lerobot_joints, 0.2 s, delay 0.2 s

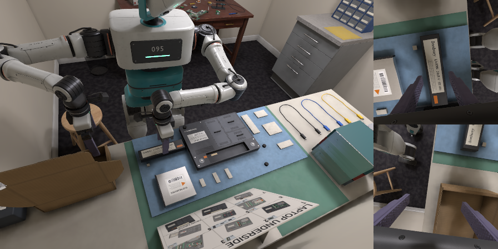R joints 103 73 -99 127 -85 91 -41, 350 -300 977, 0 0 -100, 100 9 0, 128. L joints 81 7 -83 92 -99 96 -1, 407 -35 931, 0 1 -100, -100 -9 0, 64. Torso joints 385. Base. Camera 850 -126 1631, -58 25 -77, 28 95 9
{"right_j1.pos": 102.7, "right_j2.pos": 72.8, "right_j3.pos": -98.6, "right_j4.pos": 127.4, "right_j5.pos": -85.0, "right_j6.pos": 90.6, "right_j7.pos": -40.9, "right_grip.pos": 100, "left_j1.pos": 81.1, "left_j2.pos": 6.7, "left_j3.pos": -83.5, "left_j4.pos": 91.8, "left_j5.pos": -98.8, "left_j6.pos": 96.3, "left_j7.pos": -0.6, "left_grip.pos": 50, "t1.pos": 384.9, "forward.pos": 0.0, "left.pos": 0.0, "turn_left.pos": 0.0}

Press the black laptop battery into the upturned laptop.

{"right_j1.pos": 102.7, "right_j2.pos": 72.8, "right_j3.pos": -98.6, "right_j4.pos": 127.4, "right_j5.pos": -85.0, "right_j6.pos": 90.6, "right_j7.pos": -40.9, "right_grip.pos": 100, "left_j1.pos": 80.4, "left_j2.pos": 7.3, "left_j3.pos": -83.6, "left_j4.pos": 92.0, "left_j5.pos": -99.3, "left_j6.pos": 95.2, "left_j7.pos": -1.4, "left_grip.pos": 50, "t1.pos": 384.9, "forward.pos": 0.0, "left.pos": 0.0, "turn_left.pos": 0.0}
